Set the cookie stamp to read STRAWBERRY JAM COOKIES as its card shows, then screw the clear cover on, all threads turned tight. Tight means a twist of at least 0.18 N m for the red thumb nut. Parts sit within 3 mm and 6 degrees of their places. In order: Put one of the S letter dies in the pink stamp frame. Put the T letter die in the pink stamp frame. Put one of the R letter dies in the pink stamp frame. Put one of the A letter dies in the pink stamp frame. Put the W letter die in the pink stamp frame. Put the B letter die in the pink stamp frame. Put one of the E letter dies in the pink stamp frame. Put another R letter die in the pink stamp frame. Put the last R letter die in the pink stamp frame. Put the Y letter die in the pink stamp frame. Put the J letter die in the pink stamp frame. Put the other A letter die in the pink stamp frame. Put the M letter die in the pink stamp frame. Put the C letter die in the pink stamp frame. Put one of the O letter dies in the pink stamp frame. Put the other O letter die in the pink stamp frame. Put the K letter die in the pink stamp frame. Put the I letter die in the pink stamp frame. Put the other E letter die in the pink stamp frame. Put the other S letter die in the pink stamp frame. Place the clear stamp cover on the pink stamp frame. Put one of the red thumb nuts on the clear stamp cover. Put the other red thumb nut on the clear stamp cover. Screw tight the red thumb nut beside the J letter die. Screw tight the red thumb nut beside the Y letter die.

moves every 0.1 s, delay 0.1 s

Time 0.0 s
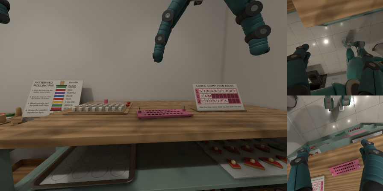C505 R522487286500600500403500523126t500425646i512574647m488574647e593441267 L427476287499600500597501477126t500575645i512426647m488426647e366452261 E512505

hold
B502501503
B506503512
B511507525
B516511537
B521514547
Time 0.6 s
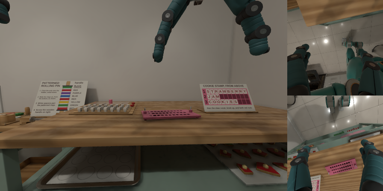C505 R522487286500600500403500523126t500425646i512574647m488574647e594441265 L427476287499600500597501477126t500575645i512426647m488426647e367452262 E512505

B525516556
B529519565
B532521571
B533522575
B533523576
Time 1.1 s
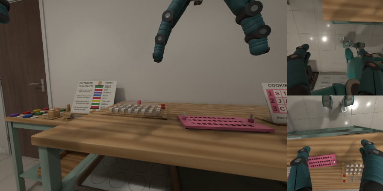C505 R522488286500600500403500523126t500425646i512574647m488574647e595441262 L427476287500600500597500477126t500575645i512426647m488426647e369452262 E512505

B533524577
B533523574
B531521570
B528519564
B524516556
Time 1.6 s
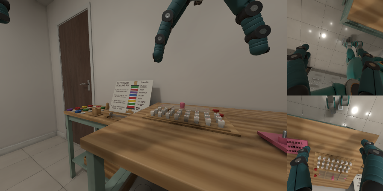C505 R522488286500600499403501523126t500425646i512574647m488574647e595441263 L427476287500600500597500477126t500575645i512426647m488426647e368452262 E512505

B521513547
B516510537
B511507525
B506504513
hold
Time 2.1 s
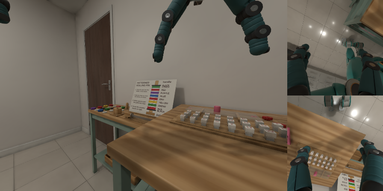C505 R522488286501600499403501523126t500425646i512574647m488574647e594441266 L427476287500600500597500477126t500575645i512426647m488426647e367452261 E512505

hold
hold
hold
hold
E497500
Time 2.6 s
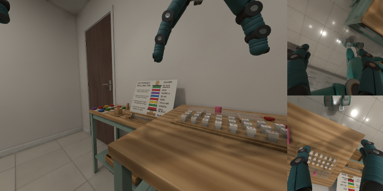C505 R522487286500600500403500523126t500425646i512574647m488574647e593441267 L427476287499600500597501477126t500575645i512426647m488426647e366452261 E512505

E481503
E453507
E419512
E389516
E369519
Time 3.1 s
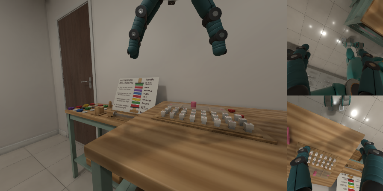C507 R507487290500600500400500501126t500425646i512574647m488574647e581440287 L414475270499600500600501499126t500575645i512426647m488426647e361451231 E500507

E361521
E369520
E389517
E420512
hold
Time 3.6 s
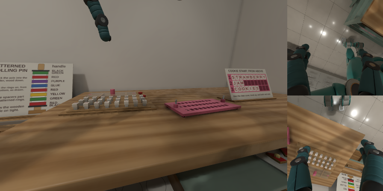C512 R465484283501600500419500441126t500425646i512574647m488574647e525437324 L402472212500600500581501559126t500575645i512426647m488426647e382449148 E463513

hold
hold
hold
hold
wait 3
R497500500500501502500
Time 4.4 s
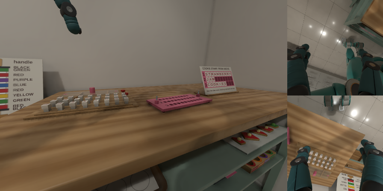C514 R456483277501600500429500429126t500425646i512574647m488574647e509437327 L404472197500600500571501571126t500575645i512426647m488426647e395448131 E454514

R490500501500503505500
R483500501499506509500
R475499502498509513500
R468497503498511517500e504500502
R461493504497512520500e504498501
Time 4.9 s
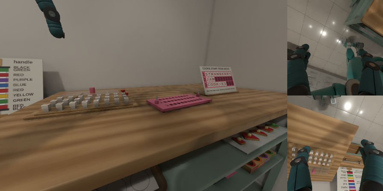C514 R446483278485599499423488437126t500425646i512574647m488574647e509437328 L404472197500600500571501571126t500575645i512426647m488426647e395448131 E454514

R455488505495513524500e506498502
R451482506494513528500e505500502
R449475507493512530500e507501504
R450467507491509532500e506502503
R453458505490507534500e507501503
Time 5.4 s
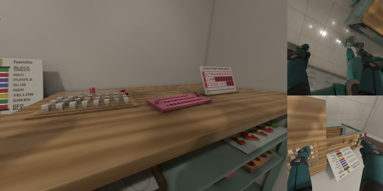C514 R420473281440580499427445459126t500425646i512574647m488574647e511437329 L404472197500600500571501571126t500575645i512426647m488426647e395448131 E454514

R458453502490503535500e507501503
R466447497490499535500e507501503
R475447492490494533500e508502504
R485448487491489530500e507502503
R495452482493485527500e508501503
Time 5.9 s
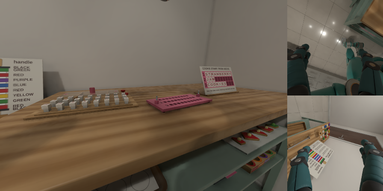C514 R401449280407535490469409472126t500425646i512574647m488574647e515437330 L404472197500600500571501571126t500575645i512426647m488426647e395448131 E454514

R504460477495483524500e508503504
R512469473498480519500e506503503
R517480472500478514500e506504504
R521489474502478510500e506503503
R523500475505479506500
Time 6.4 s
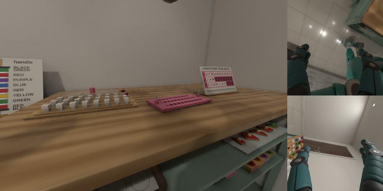C514 R405427265412495453517404477126t500425646i512574647m488574647e519438332 L404472197500600500571501571126t500575645i512426647m488426647e395448131 E454514

R523509478506481502500e505502502
R523511481507483500500e505501502
R520517486508485498500e504502502
R518517490508487497500e503500501
R514516494507490497500e503500501
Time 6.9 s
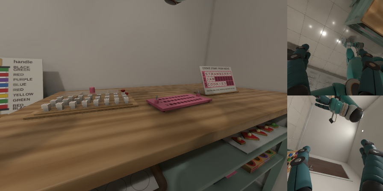C514 R416432255430500429527407474126t500425646i512574647m488574647e522438333 L404471197500600500571501571126t500575645i512426647m488426647e395448131 E454514

R511514496506493497500e503500501
R508512498505495497500e501502501
R505505499e501500500
hold
R500500499500499500500
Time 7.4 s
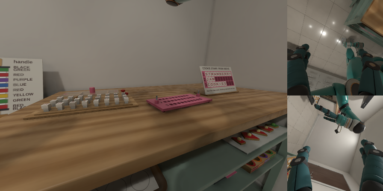C514 R422439253439511421525409468126t500425646i512574647m488574647e523439333 L404471197500600500571500571126t500575645i512426647m488426647e395448131 E454514

hold
hold
hold
R502501500501499499500
R505505498503497498500
R510511496505495497500e500500500
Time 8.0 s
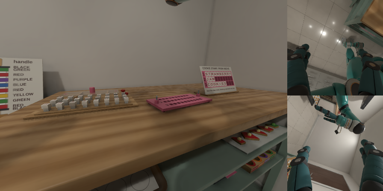C514 R422439252441511420525409468126t500425646i512574647m488574647e523438333 L404471197500600500571501571126t500575645i512426647m488426647e395448131 E454514

R516519495508492495500e501502501
R521526497512490493500e501502501
R524534501516489490500e502501501
R526540507519489487500e501499500
R527547516522491484500e501500500
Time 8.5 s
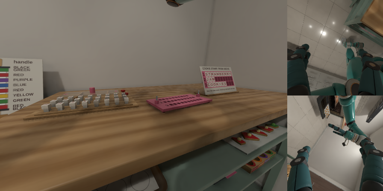C514 R432451251455532416521413455126t500425646i512574647m488574647e524439333 L404471197500600500571501571126t500575645i512426647m488426647e395448131 E454514

R527549526526494482500e501499500
R526549537529498481500e500500500
R524545546531502481500e501499500
R521539553531506482500e501502501
R519531556531509484500e500501500
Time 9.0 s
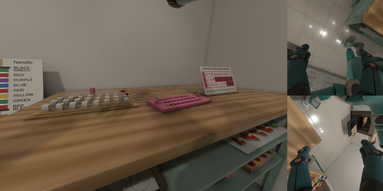C514 R446476264478574436503435424126t500425646i512574647m488574647e526440334 L404472197500600500571501571126t500575645i512426647m488426647e395448131 E454514

R517522556529511486500e500498499
R515514552526512488500e501499500
R512508543522511491500e499500500
R510505534518509493500e499500500
R507501523513507496500e498499499
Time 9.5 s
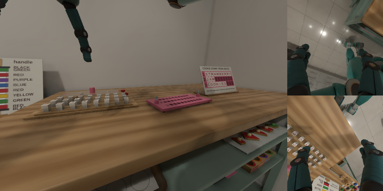C514 R457490296497599488472487405126t500425646i512574647m488574647e526440334 L404471197500600500571501571126t500575645i512426647m488426647e395448131 E454514

R504500512507504498500
R501500504
hold
hold
R501502509500495500500t500502500i500499500m500499500
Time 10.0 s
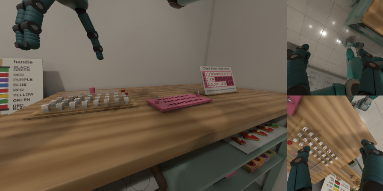C514 R459490303500600500466500406126t500425646i512574647m488574647e526440334 L404472197500600500571501571126t500575645i512426647m488426647e395448131 E454514

R502506520500490500500t500510500i500490500m500490500
R504510533500485500500t500512500i500488500m500488500
R505512542500480500500t500510500i500489500m500489500
R505513547500477500500t500508499i500490499m500490499
R505513548500476500500t500506500i500489500m500489500
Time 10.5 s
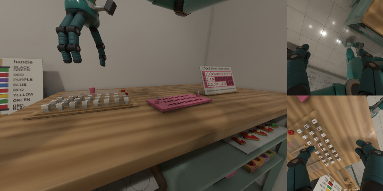C514 R461495319500600500492500400106t500438646i512561647m488561647e532444337 L404471197500600500571500571126t500575645i512426647m488426647e395448131 E454514

R505512543501475500500t500506500i500489500m500489500
R504511536501475501500t500506500i500488500m500488500
R503510528501483500500t500507500i500489500m500489500
R502509522501492500500t500508500i500495500m500495500
R501510515t500509500i500496500m500496500
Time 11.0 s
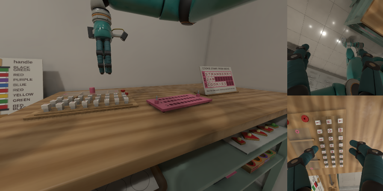C514 R464501339500600500530500404079t500448646i512543647m488543647e537450339 L404471197500600500571500571126t500575645i512426647m488426647e395448131 E454514

R501511510t500509500
R501507505500500500500t500504500i500493500m500493500
Rt500499500i500499500m500499500
Rt500504500i500497500m500497500
Rt500502500i500502500m500502500
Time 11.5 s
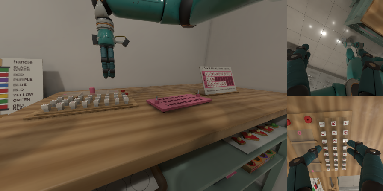C514 R464504343500600500531500405067t500455646i512539647m488539647e538452339 L404471197500600500571501571126t500575645i512426647m488426647e395448131 E454514

hold
hold
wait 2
R493504495500498500500t500508500i500492500m500492500
R486508489500495500500t500512500i500488500m500488500
R477513483500492500500t500512500i500488500m500488500e479503499
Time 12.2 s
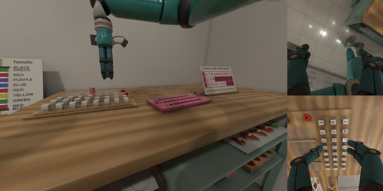C514 R462505341500600500533500406058t500462646i512537647m488537647e537453339 L404471197500600500571501571126t500575645i512426647m488426647e395448131 E454514

R471515478500490500500t500512500i500488500m500488500e471503497
R467516475500488500500t500504499i500497499m500497499
R468517476500487500500t500514496i500489497m500489497
R474516480500487500500t500505500i500495500m500495500
R480512485500489501500t500510497i500492498m500492498
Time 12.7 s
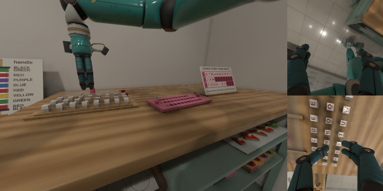C514 R446514330501600500552499415026t500479644i512522645m488522645e522456338 L404472197500600499571501571126t500575645i512426647m488426647e395448131 E454514

R484512487500494501500t500499501i500500501m500500501
R486513489t500506498i500495499m500495499
R490513493t500514495i500489497m500489497
R494513496t500500501i500499500m500499500
R498508498t500492503i500505502m500505502
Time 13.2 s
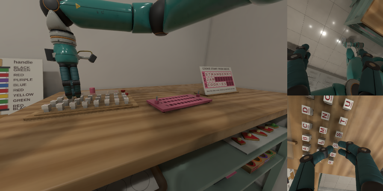C514 R439521324500600500558500419006t500490641i512513644m488513644e513460336 L404472197500600500571501571126t500575645i512426647m488426647e395448131 E454514

hold
hold
hold
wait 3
R500504500
R500507501
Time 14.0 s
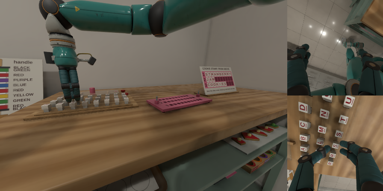C514 R438522324500600500558500419023t500479645i512520646m488520646e512461336 L404472197500600500571501571126t500575645i512426647m488426647e395448131 E454514

R500509501
R500508500t500503500i500496500m500496500
R500506499t500504500i500495500m500495500
Rt500504500i500495500m500495500
R500501500t500504500i500496500m500496500
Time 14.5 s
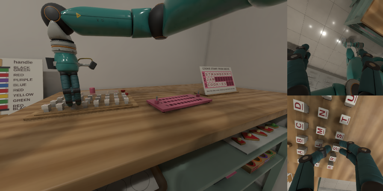C514 R439526324500600500558500419019t500481645i512517647m488517647e512463336 L404472197500600500571501571126t500575645i512426647m488426647e395448131 E454514

R500499500t500502499i500498499m500498499
R500491500t500504498i500497498m500496498
R504481501i500498499
R518476506t500504499i500498500m500495499
R533478511
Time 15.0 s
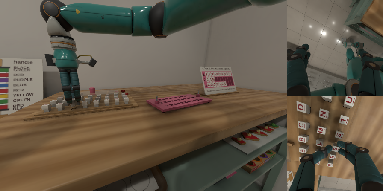C514 R439522324500600500558500419012t500484644i512512645m488515646e513461336 L404472197500600500571501571126t500575645i512426647m488426647e395448131 E454514

R544486514500497499500
R549495515499495499500
R551499516499495499500i500499500m500494498e553494506
R551499516499496499500e552492502
R551500515499496499500e551493498
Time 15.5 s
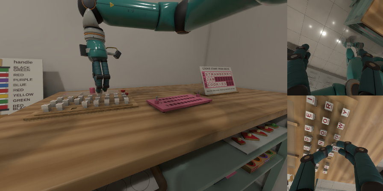C514 R459516330500600500562500422011t500485645i512511646m488515647e536457340 L404472197500600500571500571126t500575645i512426647m488426647e395448131 E454514

R551500515499496499500
R550500516499496500500
R550501516500496500500
R551500516500497499500
R549500515499497499500
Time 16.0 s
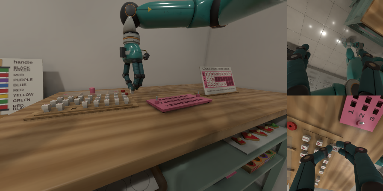C514 R490516339500600499568499427011t500485645i512510645m488515647e565453336 L404472197500600500571500571126t500575645i512426647m488426647e395448131 E454514

R541500512499496499500
R534501510500496499500
R528504509
R524507508
R517510505
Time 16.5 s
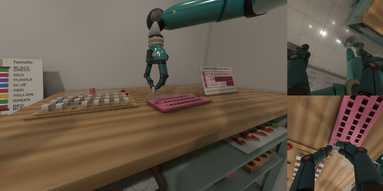C514 R510516345501600498572498431011t500485645i512510645m488515647e583449326 L404472197500600500571500571126t500575645i512426647m488426647e395448131 E454514

R509511503
R503508501500499500500
hold
hold
hold
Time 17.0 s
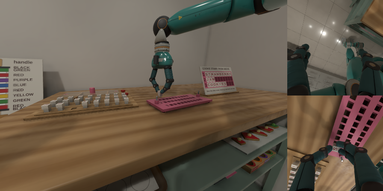C514 R517521346501600498573498432011t500485645i512510645m488515647e586449324 L404472197500600500571501571126t500575645i512426647m488426647e395448131 E454514

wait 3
R500501500
R500503499499500500500
R500505499
R500506500
R500505500
R500505500
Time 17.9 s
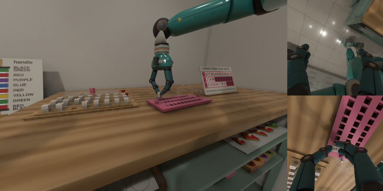C514 R517522346501600497573497432011t500485645i512510645m488515647e585449324 L404472197500600500571501571126t500575645i512426647m488426647e395448131 E454514

R500505500
R500505500
R500505500
R500505500
R500505500
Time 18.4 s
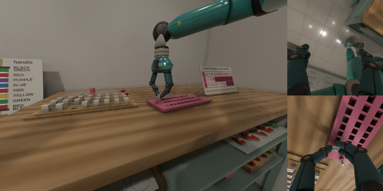C514 R517525346501600497573497432011t500485645i512510645m488515647e585450325 L404472197500600500571501571126t500575645i512426647m488426647e395448131 E454514

R500505500
R500504500
hold
hold
hold
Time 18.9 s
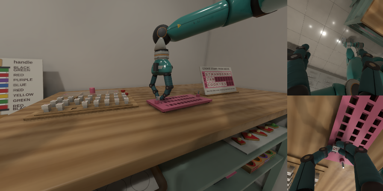C514 R517527346501600497573497432011t500485645i512510645m488515647e585450325 L404472197500600500571501571126t500575645i512426647m488426647e395448131 E454514

Rt500502500m500497499
Rt500501500m500499500
Rt500499500i500502500m500502500
Rt500497500i500503500m500503500
Ri500503500
hold
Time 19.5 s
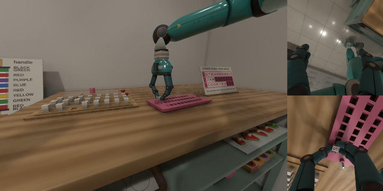C514 R517527346501600497573497432014t500483645i512512645m488517647e585450325 L404472197500600500571501571126t500575645i512426647m488426647e395448131 E454514

Ri500504501
Ri500505501
Rt500499500
hold
R500494500
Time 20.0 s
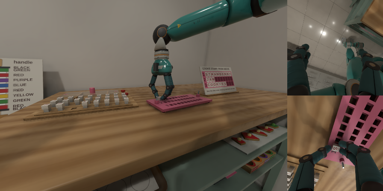C514 R517527346501600497573497432020t500481645i512517646m488518647e585450325 L404472197500600500571501571126t500575645i512426647m488426647e395448131 E454514

R499484499
R487479496500501500500t500498500i500502500m500502500
R470480491
R456486488500503500500
R449494486501506500500e459507522
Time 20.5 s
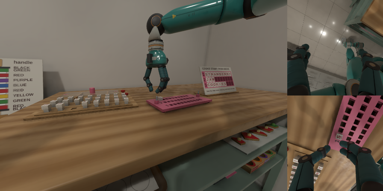C514 R508519344501600497572497431023t500479645i512519646m488520647e581450327 L404472197500600500571501571126t500575645i512426647m488426647e395448131 E454514

R447498485501506500500
R447499484501505501500
R448500484501505501500
R447500484501505501500
R450500485501506500500
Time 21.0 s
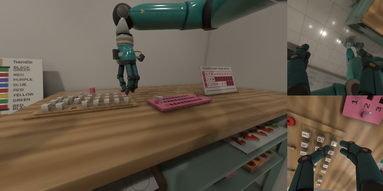C514 R482518337501600499565499424024t500479645i512520646m488520647e556455338 L404471197500600500571501571126t500575645i512426647m488426647e395448131 E454514

R456501487501506500500
R464502490501505501500e466502500
R471504492e471500498
R478506494e477502498
R486511496e485505499
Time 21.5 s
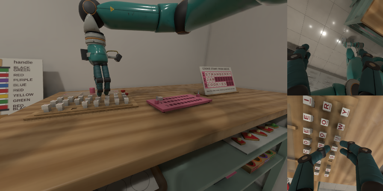C514 R460519331500600500558500419024t500479645i512520646m488520647e533457340 L404472197500600500571501571126t500575645i512426647m488426647e395448131 E454514

R493510498e492507500
R497504499
hold
hold
hold
hold
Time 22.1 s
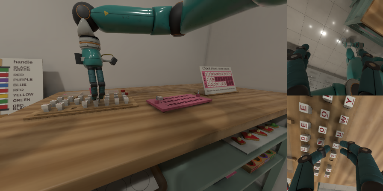C514 R455522329500600500558500419024t500479645i512520646m488520647e529459340 L404472197500600500571501571126t500575645i512426647m488426647e395448131 E454514

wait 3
R501504500
R501507500
R500509500
R500508500t500504500i500496500m500495499
R500506500t500505500i500495500m500494499
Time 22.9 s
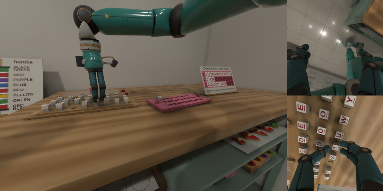C514 R456524329500600500558500419024t500479645i512520646m488520647e529460340 L404472197500600500571501571126t500575645i512426647m488426647e395448131 E454514

R500503500m500494500
Rt500501500i500499500m500499500
R500499500t500503499i500498499m500498499
R501491500t500505498i500497499m500496498
R503482501
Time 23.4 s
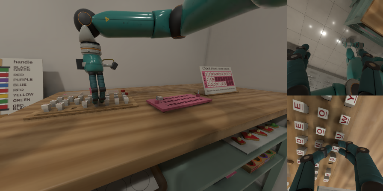C514 R456526329500600500558500419015t500483645i512515646m488516647e529461340 L404472197500600500571501571126t500575645i512426647m488426647e395448131 E454514

R516477505i500497499
R531478510
R542485513499497500500
R548494514499494499500
R550499515499494499500
